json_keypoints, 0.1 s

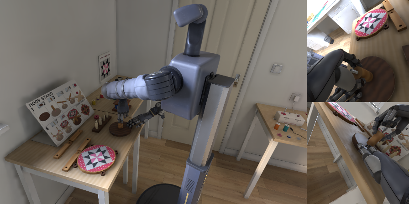R 377 -86 827, 15 25 -95, 48 83 30, 30, tips 56 104 74, 27 144 96, 4 153 102, -18 145 97, -40 121 88. L 458 35 934, 0 0 -100, 68 -73 0, 27, tips 16 -24 125, 24 -66 125, 7 -66 126, -10 -43 56, -22 -42 51. Base. Camera -254 792 1650, 46 -75 -48, -83 -56 8
{"right": {"points": [358.6, -116.5, 941.6, 365.2, -106.5, 819.7, 388.9, -65.4, 834.4], "thumb": [56.0, 103.8, 74.2], "index": [27.1, 143.6, 96.4], "middle": [4.4, 153.2, 101.9], "ring": [-17.8, 145.3, 97.1], "little": [-39.5, 120.9, 87.9]}, "left": {"points": [457.8, 34.7, 1054.3, 473.7, 17.3, 934.3, 441.6, 52.0, 934.3], "thumb": [15.6, -24.0, 124.6], "index": [23.7, -66.4, 125.4], "middle": [6.6, -66.2, 126.0], "ring": [-10.1, -43.1, 55.7], "little": [-22.1, -42.1, 50.5]}, "base": [0.0, 0.0, 0.000]}

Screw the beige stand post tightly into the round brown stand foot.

{"right": {"points": [359.2, -115.9, 938.4, 367.3, -102.0, 818.2, 384.1, -72.9, 827.8], "index": [27.2, 143.5, 96.6], "middle": [4.3, 144.5, 110.7], "ring": [-17.8, 145.8, 96.4], "little": [-40.0, 123.0, 85.0]}, "left": {"points": [458.1, 33.7, 1054.2, 476.0, 16.1, 934.2, 440.0, 51.1, 934.2], "thumb": [15.6, -22.0, 124.6], "index": [23.7, -68.4, 125.4], "middle": [6.6, -68.2, 126.0], "ring": [-10.3, -43.4, 55.6], "little": [-21.7, -42.1, 50.4]}, "base": [-0.1, 0.0, 0.000]}
